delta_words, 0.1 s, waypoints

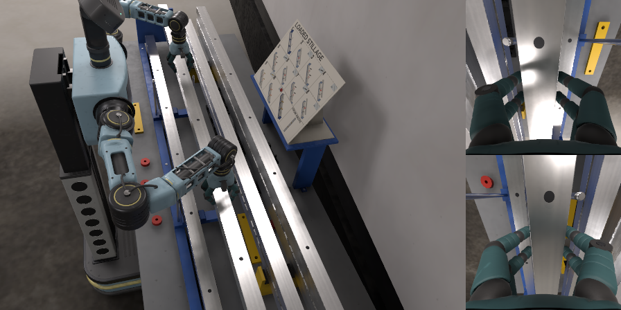R 35 1005 734, 2 100 0, 96 -2 27, 43, tips 19 -23 130, 19 36 131, -19 36 131, -19 -24 131. L -157 1006 1438, 1 100 1, -96 1 -27, 43, tips 19 25 130, 19 -35 131, -19 -35 131, -19 25 131. Base. Camera 1265, 6 74 67, 100 -8 0

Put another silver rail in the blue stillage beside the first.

R down 114 tipaway 1 tipright 2 close 14t500526489i500460486m500460486r500537481 L down 114 tipaway 1 tipright 2 close 14t500475490i500539486m500539486r500464483 B501500500
